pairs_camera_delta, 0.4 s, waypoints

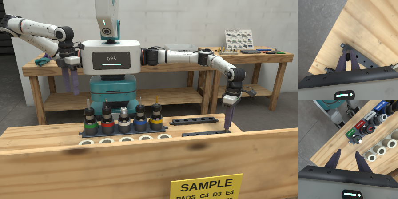R -365 -42 1039, -1 92 39, 76 26 -60, 59. L 386 127 1083, -1 92 39, -61 30 -73, 15. Base. Camera 611, 1 -92 -39

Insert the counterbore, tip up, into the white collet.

R: position x=+0 y=+0 z=+0 rotation rx=+0.0 ry=-0.2 rz=-0.1 | L: position x=-21 y=-59 z=-23 grip=-15 | base forward=+0 left=+0 turn_left=+0.0
